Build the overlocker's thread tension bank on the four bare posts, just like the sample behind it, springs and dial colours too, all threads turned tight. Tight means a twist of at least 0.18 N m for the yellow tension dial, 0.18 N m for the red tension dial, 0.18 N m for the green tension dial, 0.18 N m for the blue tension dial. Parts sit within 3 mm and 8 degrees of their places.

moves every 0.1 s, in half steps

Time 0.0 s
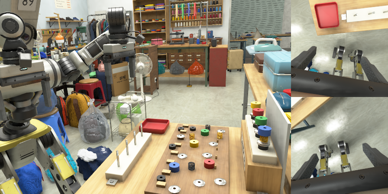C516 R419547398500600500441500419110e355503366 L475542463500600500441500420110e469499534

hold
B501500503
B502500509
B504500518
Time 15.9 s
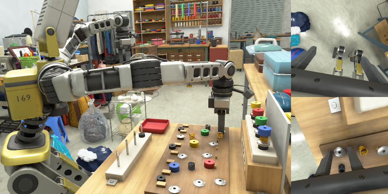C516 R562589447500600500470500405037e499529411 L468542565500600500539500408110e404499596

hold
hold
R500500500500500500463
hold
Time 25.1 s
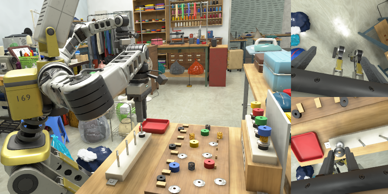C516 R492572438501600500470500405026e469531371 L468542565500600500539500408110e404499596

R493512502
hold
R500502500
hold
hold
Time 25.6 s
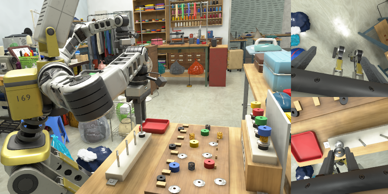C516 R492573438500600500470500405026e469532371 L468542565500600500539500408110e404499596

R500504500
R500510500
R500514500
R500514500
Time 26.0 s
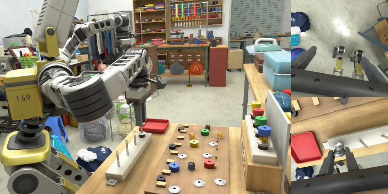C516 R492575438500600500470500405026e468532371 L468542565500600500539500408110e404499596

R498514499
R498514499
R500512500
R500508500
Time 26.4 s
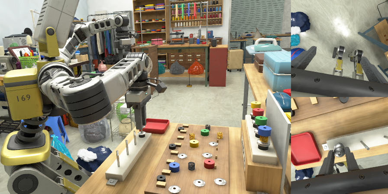C516 R491578438500600500470500405026e468533370 L468542565500600500539500408110e404499596

R500504500
hold
hold
R500512500
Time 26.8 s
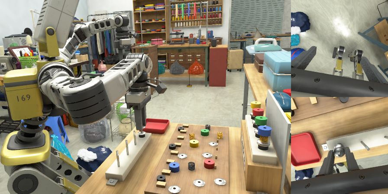C516 R491579438500600500470500405026e468533370 L468542565500600500539500408110e404499596

R500522500
R500522500
R500514500500500500510
R500506500
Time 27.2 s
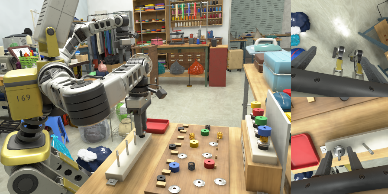C516 R491583438500600500470500405036e468534370 L468542565500600500539500408110e404499596

hold
hold
R500496500
R500480500
R504460501
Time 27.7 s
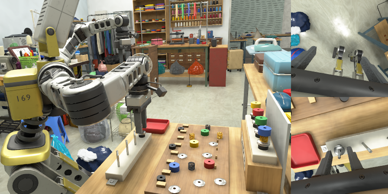C516 R492580438500600500470500405036e468534370 L468542565500600500539500408110e404499596

R524444499e511478509
R549438497500500500491e518472515
R579458496e524470521
R599484495
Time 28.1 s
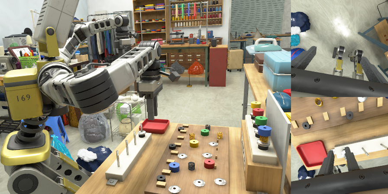C516 R505570437500600500470500405027e471529373 L468542565500600500539500408110e404499596

R610498494
R610502494
R610502494
R610504494
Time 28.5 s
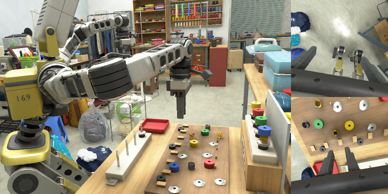C516 R528569436500600500470500405027e480524381 L468542565500600500539500408110e404499596

R610510494e543480555
R610518494
R603528493
R589538494
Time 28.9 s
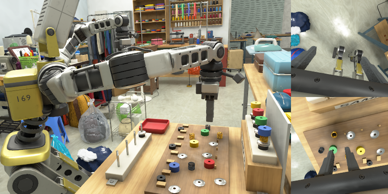C516 R551574434500600500470500405027e489522394 L468542565500600500539500408110e404499596

R559542498
R530540499
R511528499
R503516500
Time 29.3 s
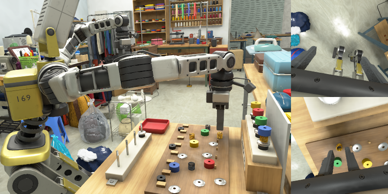C516 R557581434500600500470500405027e493525400 L468542565500600500539500408110e404499596

hold
hold
hold
R498516499
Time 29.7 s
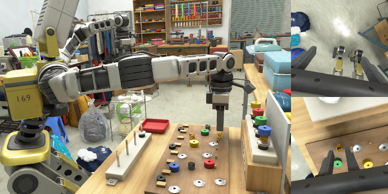C516 R557581434501600500470500405027e493525400 L468542565500600500539500408110e404499596

R500532500
R500536500
R500528500
R500518500
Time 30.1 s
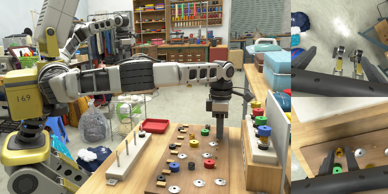C516 R557588434500600500470500405027e494528399 L468542565500600500539500408110e404499596

R500508500
R500502500
R500500500500500500472
hold
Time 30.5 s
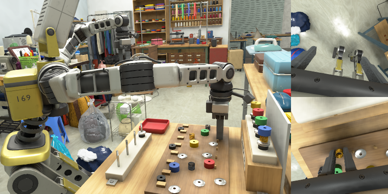C516 R557589434500600500470500405016e494528399 L468542565500600500539500408110e404499596

hold
hold
R500496500
R500480500
R497458500
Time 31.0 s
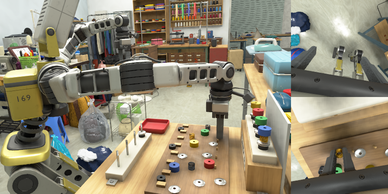C516 R557587434500600500470500405016e494527399 L468542565500600500539500408110e404499596

R482430503
R461416503e478462476
R432430503
R405458504
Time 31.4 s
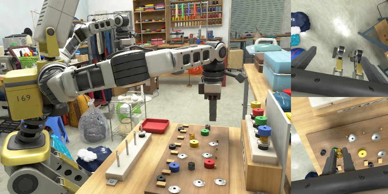C516 R548572435501600500470500405016e489521393 L468542565500600500539500408110e404499596

R394482505
R390494506500500503500
R387500507
R385502505
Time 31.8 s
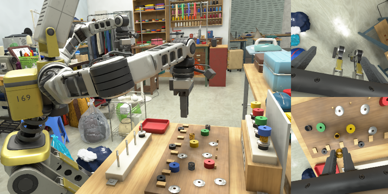C516 R528569436501600500470500405016e479524381 L468542565500600500539500408110e404499596

R387502507
R390502506
R398504506
R410506505
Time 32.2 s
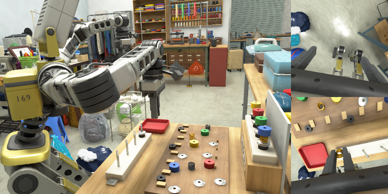C516 R502570437501600500470500405016e471529373 L468542565500600500539500408110e404499596

R435510505
R461514503
R483514501
R494510500
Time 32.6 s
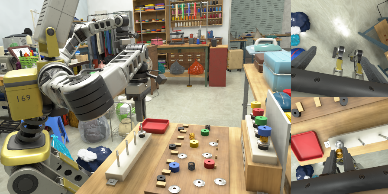C516 R492572438500600500470500405016e469531371 L468542565500600500539500408110e404499596

R497506500
hold
hold
hold
R502504501
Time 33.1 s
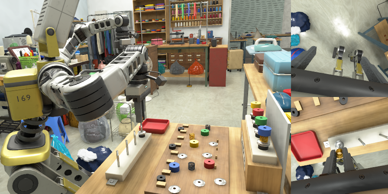C516 R491573438500600500470500405016e469532371 L468542565500600500539500408110e404499596

R502510501
R501514498
R501514498
R500514500
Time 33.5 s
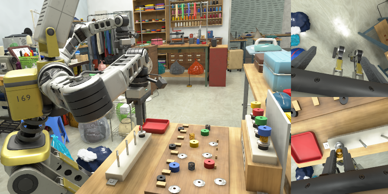C516 R492575438500600500470500405016e468532371 L468542565500600500539500408110e404499596

R500514500
R500512500
R500508500
hold
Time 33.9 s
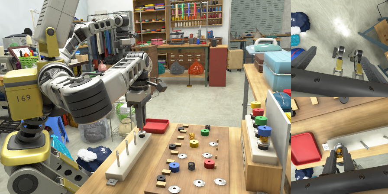C516 R492578438500600500470500405016e468533370 L468542565500600500539500408110e404499596

hold
R500500500
hold
R500502500
R500510500
R500516500
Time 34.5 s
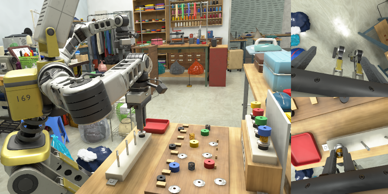C516 R492579438500600500470500405016e468533370 L468542565500600500539500408110e404499596

R500516500
R500510500500500500510
R500504500
R500502500
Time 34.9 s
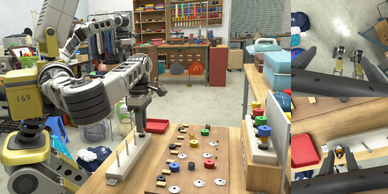C516 R492581438500600500470500405026e468534370 L468542565500600500539500408110e404499596

hold
R500496500
R500478500
R504458498
R533448489500496500500e505484504
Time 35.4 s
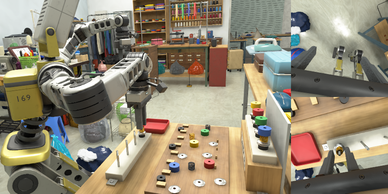C516 R492577438500600500470500405026e468533370 L468542565500600500539500408110e404499596

R565452476500490500511e506482505
R588470467500486500500e511486509
R600490462500482500500e515488513
R606502461500480500500
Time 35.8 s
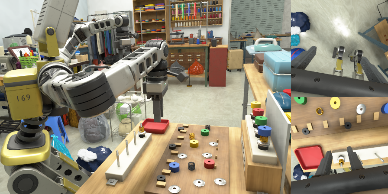C516 R509570431500600500480500402037e470530372 L468542565500600500539500408110e404499596

R606508461498480499500
R598526465498482499500
R584544469500484497500
R554550480500490497500
